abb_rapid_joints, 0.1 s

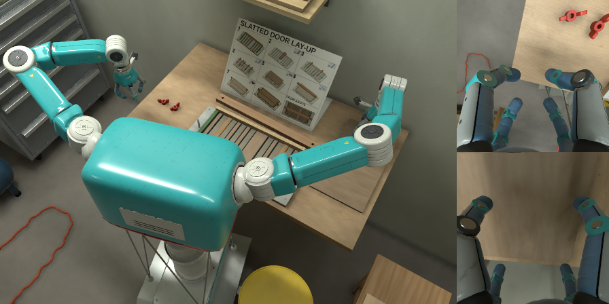R joints 91 86 -101 67 -67 84 -123, 464 -589 874, -10 2 -99, 48 -87 -7, 120, tips 0 -67 123, 67 0 123, 0 66 123, -67 0 123. L joints 94 86 -74 130 -73 86 19, 359 292 934, 1 0 -100, 71 -70 1, 44, tips 0 29 123, 29 0 123, 0 -29 123, -29 0 123. Torso joints 333. Base. Camera -460 -361 2005, 52 18 -84, 29 -96 -3
T_ROB_R: MoveAbsJ [91.5,85.9,-101.3,67.4,-67.3,83.5,-123.4], vmax, fine, tool0;
T_ROB_R: g_MoveTo 119.9;
T_ROB_R: Set_thumb [0.0,-66.9,123.1];
T_ROB_R: Set_index [66.7,0.0,123.1];
T_ROB_R: Set_middle [0.0,66.5,123.1];
T_ROB_R: Set_ring [-67.0,0.0,122.9];
T_ROB_L: MoveAbsJ [93.7,85.7,-74.0,129.6,-73.0,86.3,19.4], vmax, fine, tool0;
T_ROB_L: g_MoveTo 44.5;
T_ROB_L: Set_thumb [0.0,29.0,123.1];
T_ROB_L: Set_index [29.1,0.0,122.9];
T_ROB_L: Set_middle [0.0,-28.9,122.9];
T_ROB_L: Set_ring [-29.2,0.0,123.2];
Set_torso [333.2];
Set_base [0.0,0.0,0.0];

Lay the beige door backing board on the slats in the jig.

T_ROB_R: MoveAbsJ [89.6,82.3,-101.0,62.0,-66.4,83.0,-125.5], vmax, fine, tool0;
T_ROB_R: g_MoveTo 120.5;
T_ROB_R: Set_thumb [0.0,-67.2,122.8];
T_ROB_R: Set_index [67.0,0.0,123.0];
T_ROB_R: Set_middle [0.0,66.9,122.7];
T_ROB_R: Set_ring [-66.6,0.0,122.8];
T_ROB_L: MoveAbsJ [93.6,85.4,-74.1,129.2,-73.1,86.4,19.2], vmax, fine, tool0;
T_ROB_L: Set_thumb [0.0,28.6,123.0];
T_ROB_L: Set_index [28.6,0.0,122.8];
T_ROB_L: Set_middle [0.0,-28.4,122.8];
T_ROB_L: Set_ring [-29.5,0.0,123.3];
Set_base [-2.3,-0.5,0.5];
